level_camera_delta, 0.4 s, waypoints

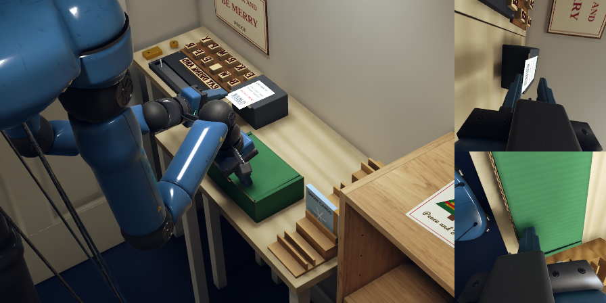R -46 1205 1312, 22 96 15, 80 -27 53, 0. L -107 1185 1607, 72 29 64, 27 -95 12, 30. Base. Camera 1284, -5 65 76, 100 7 0

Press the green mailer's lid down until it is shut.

R500506500500500500500 L503508503500516488500 B500500500
